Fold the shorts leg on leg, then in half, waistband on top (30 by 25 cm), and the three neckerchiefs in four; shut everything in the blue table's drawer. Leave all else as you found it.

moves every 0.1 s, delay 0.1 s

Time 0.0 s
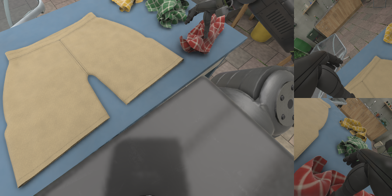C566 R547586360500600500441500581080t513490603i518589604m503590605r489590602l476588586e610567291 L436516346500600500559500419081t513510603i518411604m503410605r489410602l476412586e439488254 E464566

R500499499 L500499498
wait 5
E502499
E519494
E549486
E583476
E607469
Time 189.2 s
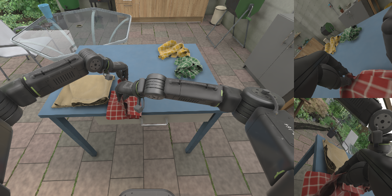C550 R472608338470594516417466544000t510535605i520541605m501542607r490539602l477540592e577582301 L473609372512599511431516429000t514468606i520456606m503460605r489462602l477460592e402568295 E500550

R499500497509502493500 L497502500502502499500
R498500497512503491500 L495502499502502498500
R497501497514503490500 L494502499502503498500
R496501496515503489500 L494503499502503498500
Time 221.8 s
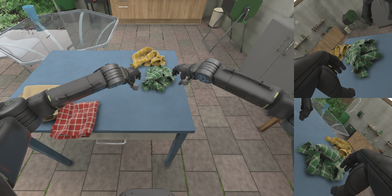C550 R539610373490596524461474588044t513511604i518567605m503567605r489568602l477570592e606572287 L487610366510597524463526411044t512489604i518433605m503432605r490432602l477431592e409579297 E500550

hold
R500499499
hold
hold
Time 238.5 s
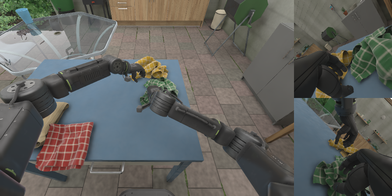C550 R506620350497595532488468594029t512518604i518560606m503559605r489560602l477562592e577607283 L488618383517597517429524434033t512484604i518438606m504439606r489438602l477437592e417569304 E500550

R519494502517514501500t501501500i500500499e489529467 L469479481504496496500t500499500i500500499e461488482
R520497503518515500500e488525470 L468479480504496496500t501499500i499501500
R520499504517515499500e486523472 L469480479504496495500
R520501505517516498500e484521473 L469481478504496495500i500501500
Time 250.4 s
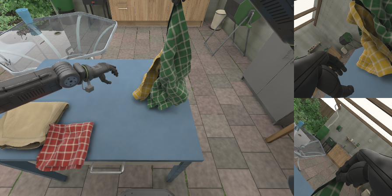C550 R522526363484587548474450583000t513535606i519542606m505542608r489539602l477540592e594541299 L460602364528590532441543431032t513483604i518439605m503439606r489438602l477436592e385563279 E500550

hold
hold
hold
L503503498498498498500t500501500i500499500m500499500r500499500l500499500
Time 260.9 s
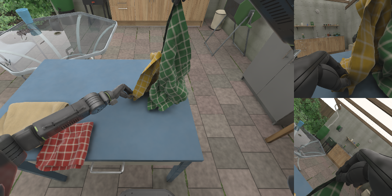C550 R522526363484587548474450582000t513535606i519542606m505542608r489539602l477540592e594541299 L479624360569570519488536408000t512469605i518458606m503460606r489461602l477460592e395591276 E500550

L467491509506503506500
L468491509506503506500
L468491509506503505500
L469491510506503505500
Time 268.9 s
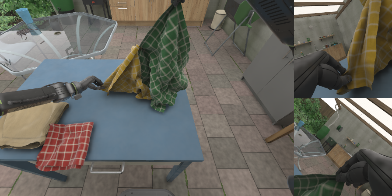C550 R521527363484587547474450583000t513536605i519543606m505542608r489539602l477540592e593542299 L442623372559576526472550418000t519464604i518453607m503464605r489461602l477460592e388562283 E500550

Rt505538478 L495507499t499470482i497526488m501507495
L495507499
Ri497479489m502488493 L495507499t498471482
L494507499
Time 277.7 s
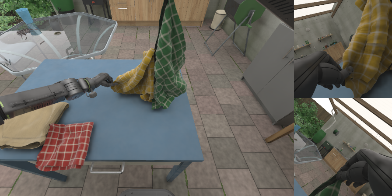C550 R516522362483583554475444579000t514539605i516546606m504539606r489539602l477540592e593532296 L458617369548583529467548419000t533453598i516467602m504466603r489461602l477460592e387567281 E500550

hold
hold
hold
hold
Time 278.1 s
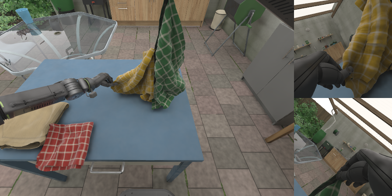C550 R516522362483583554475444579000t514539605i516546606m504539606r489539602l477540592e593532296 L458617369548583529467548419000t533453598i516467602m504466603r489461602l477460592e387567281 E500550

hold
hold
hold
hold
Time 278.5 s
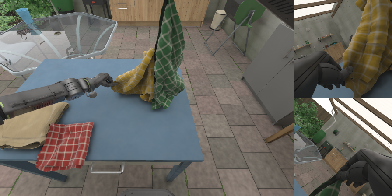C550 R516522362483583554475444579000t514539605i516546606m504539606r489539602l477540592e593532296 L458617369548583529467548419000t533453598i516467602m504466603r489461602l477460592e387567281 E500550

hold
hold
hold
hold
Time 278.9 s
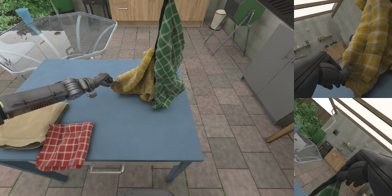C550 R516522362483583554475444579000t514539605i516546606m504539606r489539602l477540592e593532296 L458617369548583529467548419000t533453598i516467602m504466603r489461602l477460592e387567281 E500550

hold
Lt485499501
Lt485502502i501498500m499497501r500497500l499497500
Lt483514505i502486504m499486503r499490501l497487502
Lt483528506i501475504m499478503r499482501l499478501
Lt484530505i501476503m500478501r500482500l501479500
Lt483525502i500477500
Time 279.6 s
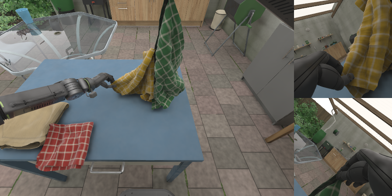C550 R516522362483583554475444579000t514539605i516546606m504539606r489539602l477540592e593532296 L458617369548583529467548419018t519476604i518447605m503446605r489445603l475440593e387567281 E500550

Lt493510501i500489500m500491500r501491499l502494498
Lt497502500i500495500m500495500
hold
Li500501500
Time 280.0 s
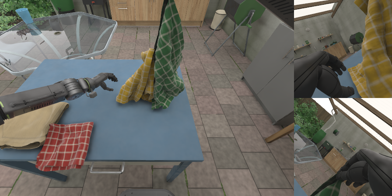C550 R516522362483583554475444579000t514539605i516546606m504539606r489539602l477540592e593532296 L458617369548583529467548419037t512486604i518436605m503437605r490437602l477435591e387567281 E500550

hold
hold
hold
hold
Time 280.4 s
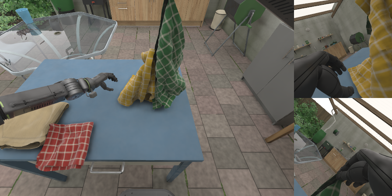C550 R516522362483583554475444579000t514539605i516546606m504539606r489539602l477540592e593532296 L458617369548583529467548419036t512485604i518436605m503436605r490436602l477434591e387567281 E500550

hold
hold
hold
hold
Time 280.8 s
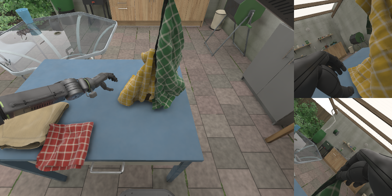C550 R516522362483583554475444579000t514539605i516546606m504539606r489539602l477540592e593532296 L458617369548583529467548419036t512485604i518436605m503436605r490436602l477434591e387567281 E500550

hold
hold
hold
hold
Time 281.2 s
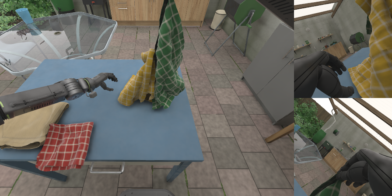C550 R516522362483583554475444579000t514539605i516546606m504539606r489539602l477540592e593532296 L458617369548583529467548419036t512485604i518436605m503436605r490436602l477434591e387567281 E500550

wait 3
R498494498502500500500 L498498497501501501500
R495489498503500501500 L495498496502501502500
R492482498505500502500 L491498494503502504500
R490479498506499502500 L489498493504503505500
R489475498507499502500 L489497492505504506500
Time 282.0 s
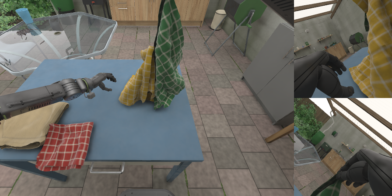C550 R513518362482580557476440576000t514539605i516546606m504539606r489539602l477540592e591531297 L455616368546583531464549421036t512485604i518436605m503436605r490436602l477434591e386565280 E500550

R488472497507499503500e490489502 L489496491505505506500
R487469497508499503500e489488502 L489495490506505506500
R487468497509499503500t500517493e488488502 L489494489506506505500
R487467497509499503500e487489502 L489494488507506505500
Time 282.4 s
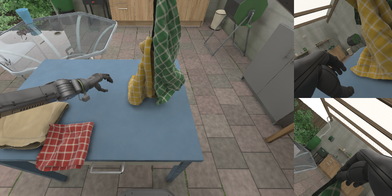C550 R509508362479574564477433570000t514539605i516546606m504539606r489539602l477540592e588527298 L451615365542584534456552426036t512485604i518436605m503436605r490436602l477434591e383562277 E500550

R487466497508499503500e487489502 L490494487507507504500
R488466497507499503500e486488502 L491493486507507504500
R489467497507499503500e486489502 L492493486507507504500
R490470497507499503500e488490501 L493492486506506503500
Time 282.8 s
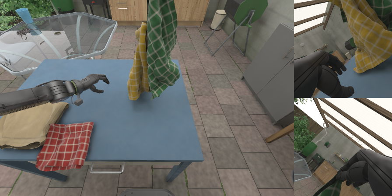C550 R504497362476568569478427564000t514539605i516546606m505539606r489539602l477540592e583523298 L447613362541583537448555434036t512485604i518436605m503436605r490436602l477434591e381558274 E500550

R491472497507499502500 L495493487505506503500
R493475497506499502500 L496493488505505502500
R494479497505499502500 L497494490504504502500
R497486498 L499496493
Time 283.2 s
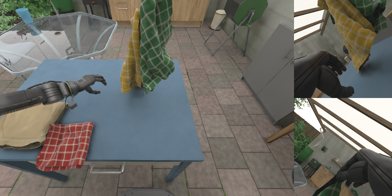C550 R501488362474563574479422559000t514539605i516546606m505539606r489539602l477540592e580520298 L446611358541582540443557441036t512485604i518436605m503436605r490436602l477434591e379556270 E500550

hold
L501499498
hold
hold
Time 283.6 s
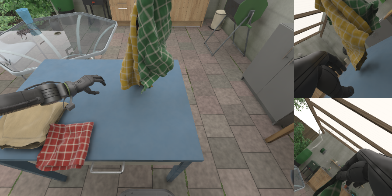C550 R501487362473561574479421558000t514539605i516546606m505539606r489539602l477540592e579519299 L445611357541582540442557442036t512485604i518436605m503436605r490436602l477434591e379556270 E500550

hold
hold
hold
hold
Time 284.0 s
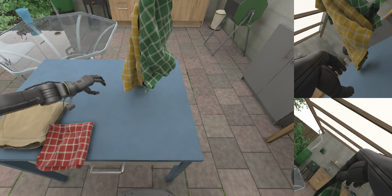C550 R501487362473561574479421558000t514539605i516546606m505539606r489539602l477540592e579519299 L445611357541582540442557442036t512485604i518436605m503436605r490436602l477434591e379556270 E500550

hold
hold
hold
hold
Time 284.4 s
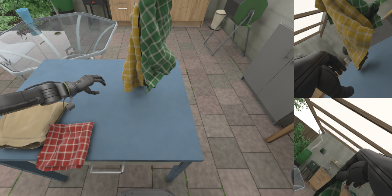C550 R501487362473561574479421558000t514539605i516546606m505539606r489539602l477540592e579519299 L445611357541582540442557442036t512485604i518436605m503436605r490436602l477434591e379556270 E500550

hold
hold
hold
hold
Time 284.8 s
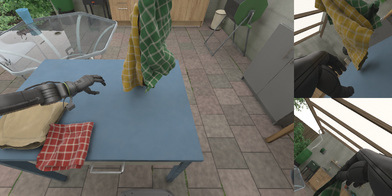C550 R501487362473561574479421558000t514539605i516546606m505539606r489539602l477540592e579519299 L445611357541582540442557442036t512485604i518436605m503436605r490436602l477434591e379556270 E500550

hold
hold
hold
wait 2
R503498497500498500500
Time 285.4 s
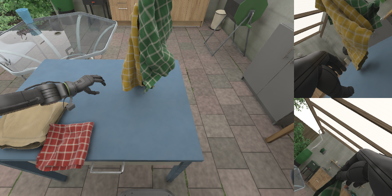C550 R501487362473561574479421558000t514539605i516546606m505539606r489539602l477540592e579519299 L445611357541582540442557442036t512485604i518436605m503436605r490436602l477434591e379556270 E500550

R504497496500496500500
R505496496500493500500
R505496496501491500500 L502498499
R506496495501489500500
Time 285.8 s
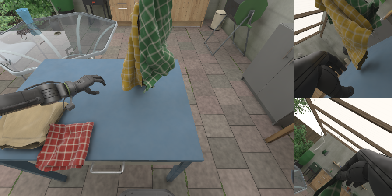C550 R501486361469562572476421557000t514539605i516546606m505538606r489539602l477540592e581520298 L445611357541582540442557442036t512485604i518436605m503436605r490436602l477434591e379556270 E500550

R506495494501488501500
R507495494500487501500 L501499499
R507495494500487501500
R507495494500486500500
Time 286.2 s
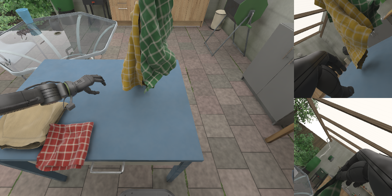C550 R503485359459561568468421552000t514539605i516546606m505538606r489539602l477540592e585523298 L445610357541582540442557442036t512485604i518436605m503436605r490436602l477434591e379556270 E500550

R507494494500486500500
R508494494500485500500
R508494494500485500500
R507495494500485500500
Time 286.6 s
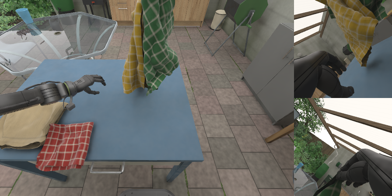C550 R504483357448561560460421546000t514539605i516546606m505538606r489539602l477540592e587525297 L445610357541582540442557442036t512485604i518436605m503436605r490436602l477434591e379556270 E500550

R507495494500486500500
R506495495500487501500
R506495494500487501500
R505496495500488500500
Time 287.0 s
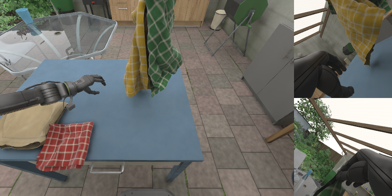C550 R506482356440561551454421540000t514539605i516546606m505538606r489539602l477540592e588527298 L445610357541582540442557442036t512485604i518436605m503436605r490436602l477434591e379556270 E500550

R505496495500489500500e498503502
R504496496501491500500
R504496496501492500500
hold
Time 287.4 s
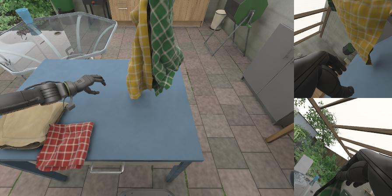C550 R507480355434561544449421534000t514539605i516546606m505538606r489539602l477540592e587528299 L445610357541582540442557442036t512485604i518436605m503436605r490436602l477434591e379556270 E500550

R502499497500497500500
hold
hold
hold
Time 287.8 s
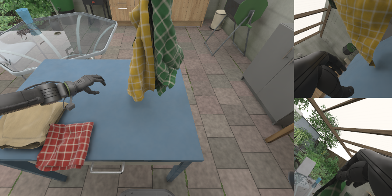C550 R507480354433561542448421533000t514539605i516546606m505538606r489539602l477540592e587528299 L445610357541582540442557442036t512485604i518436605m503436605r490436602l477434591e379556270 E500550

hold
R501499499
hold
hold
hold
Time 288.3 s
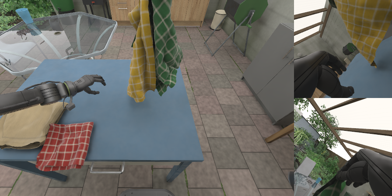C550 R507480354433561542448421533000t514539605i516546606m505538606r489539602l477540592e587528299 L445610357541582540442557442036t512485604i518436605m503436605r490436602l477434591e379556270 E500550

hold
hold
hold
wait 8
R501499500500501500500 L501498498500499498500t500496500i500504500m500504500r500504500l500504500
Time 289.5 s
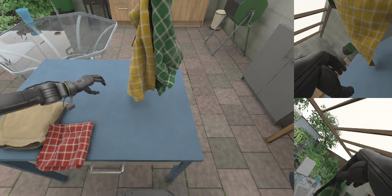C550 R507480354433561542448421533000t514539605i516546606m505538606r489539602l477540592e587528299 L445610357541582540442557442036t512485604i518436605m503436605r490436602l477434591e379556270 E500550

R501499501 L501496497499498495500t501495500i500502500m500501500
R501499503500502500500 L501494496497497492500t500498500i500502500m500501500r500502500
R502499504500502500500 L501493495496496490500t500498500i500502500m500501500r500501500
R502500505500503500500 L501493494496495488500t501493498i500505499m500503499
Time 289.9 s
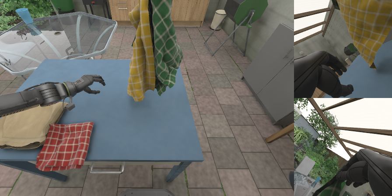C550 R507480356434561544449421534000t514539605i516546606m505538606r489539602l477540592e586528299 L446609356546580539448560439030t513482604i518440605m503439605r490440602l477438591e378557268 E500550

R502500505500503500500 L501492494496494487500t500499500i500501500m500501500
R502499506500504500500 L502491494496494486500t500494499i500503500m500502500
R502499506500504500500 L502491493495494486500t500503501i500498501m500500501
R502499507500504500500 L502491493495494484500t500503501
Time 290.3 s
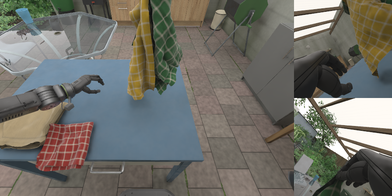C550 R508480358436562546450421536000t514539605i516546606m505538606r489539602l477540592e586527299 L446606355555574539462563433023t513477604i518442605m503441605r490440602l477438591e377561265 E500550

R502499507501504500500 L503491493495493484500i500498500
R502499508501505500500 L503490492495493483500
R502499508500505501500 L504490492494493482500
R502500509500505501500 L504489491494493481500
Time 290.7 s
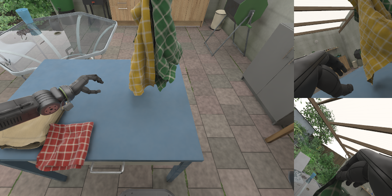C550 R508480361439561550452421538000t515539605i516546606m505538606r489539602l477540592e585527299 L447603352565565539480564426028t513481605i518440605m503440606r490440602l477438591e376564261 E500550

R502500509500505500500 L505489492494492481500
R502500509500505500500 L505490491494492481500
R502499509500505500500 L505490491493492480500
R502499509500505500500 L506490491493492480500
